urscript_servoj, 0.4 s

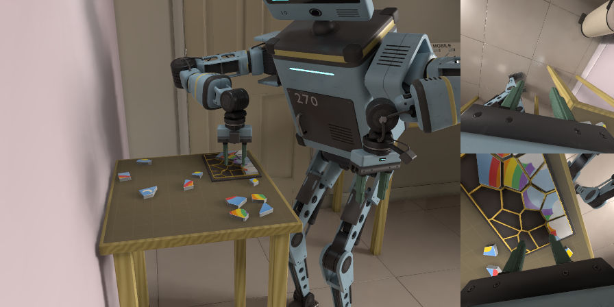R joints 109 41 -100 130 -104 82 -136, 361 -142 51, 0 0 -100, -72 69 0, 47. L joints -22 105 35 137 85 -72 -56, 340 338 94, 0 0 -100, 91 -41 0, 52. Torso joints 399. Base. Camera 1185 766 542, -62 -70 -35, -75 66 -1
servoj([1.9060, 0.7109, -1.7392, 2.2615, -1.8224, 1.4371, -2.3751]) # right
rq_move(147) # right
servoj([-0.3920, 1.8294, 0.6132, 2.3913, 1.4815, -1.2631, -0.9836]) # left
rq_move(134) # left
set_torso([0.399])
set_base([0.000, 0.000, 0.0000])

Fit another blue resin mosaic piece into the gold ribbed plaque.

servoj([1.9211, 0.8060, -1.7180, 2.0241, -1.7561, 1.3918, -2.2719]) # right
rq_move(154) # right
servoj([-0.3899, 1.8282, 0.6136, 2.3916, 1.4826, -1.2648, -0.9845]) # left
set_base([0.000, 0.000, 0.0004])
